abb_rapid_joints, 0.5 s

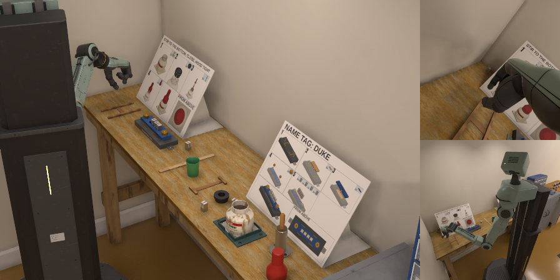R joints 28 15 109 -22 -80 25, 581 -336 104, 11 -17 -98, 53 -83 20, 14, tips 20 33 148, 20 79 150, 8 53 90, -13 48 79. Torso joints 595. Base. Camera -1997 -41 1366, 83 -22 -52, -26 -97 0
MoveAbsJ [27.6,14.6,109.3,-22.3,-80.1,24.9], vmax, fine, tool0;
g_MoveTo 13.7;
Set_thumb [19.8,33.0,148.2];
Set_index [20.3,79.2,149.8];
Set_middle [8.2,52.5,89.6];
Set_ring [-13.3,48.1,79.3];
Set_torso [595.2];
Set_base [0.0,0.0,0.0];

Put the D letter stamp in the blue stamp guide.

MoveAbsJ [27.7,14.4,109.8,-22.1,-80.2,24.8], vmax, fine, tool0;
g_MoveTo 14.1;
Set_thumb [19.7,33.2,148.2];
Set_index [19.8,79.3,149.7];
Set_middle [8.2,52.6,89.8];
Set_ring [-13.3,48.0,78.9];
Set_base [57.5,0.0,-0.1];
